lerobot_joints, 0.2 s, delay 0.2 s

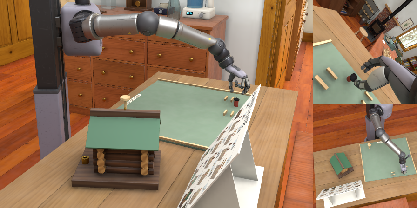R joints 105 29 43 56 -89 -42 60, 689 -264 76, 0 0 -100, 91 -42 0, 32, tips 13 17 105, 20 61 105, 5 62 105, -8 34 55. Torso joints 732. Base. Camera 264 -1772 643, 6 92 -38, 100 -6 2
{"j1.pos": 105.2, "j2.pos": 29.0, "j3.pos": 42.8, "j4.pos": 56.1, "j5.pos": -89.1, "j6.pos": -42.1, "j7.pos": 59.9, "grip.pos": 39, "thumb_x.pos": 12.7, "thumb_y.pos": 17.2, "thumb_z.pos": 104.6, "index_x.pos": 20.0, "index_y.pos": 61.2, "index_z.pos": 105.3, "middle_x.pos": 5.3, "middle_y.pos": 61.8, "middle_z.pos": 105.3, "ring_x.pos": -8.4, "ring_y.pos": 33.9, "ring_z.pos": 55.5, "t1.pos": 732.3, "forward.pos": 0.0, "left.pos": 0.0, "turn_left.pos": 0.0}

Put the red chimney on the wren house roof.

{"j1.pos": 102.9, "j2.pos": 28.3, "j3.pos": 42.2, "j4.pos": 54.9, "j5.pos": -89.3, "j6.pos": -40.3, "j7.pos": 60.8, "grip.pos": 39, "thumb_x.pos": 12.8, "thumb_y.pos": 17.1, "thumb_z.pos": 104.6, "index_x.pos": 20.0, "index_y.pos": 61.6, "index_z.pos": 105.3, "middle_x.pos": 5.3, "middle_y.pos": 61.9, "middle_z.pos": 105.3, "ring_x.pos": -8.4, "ring_y.pos": 34.0, "ring_z.pos": 55.0, "t1.pos": 732.3, "forward.pos": -0.1, "left.pos": -0.1, "turn_left.pos": 0.0}
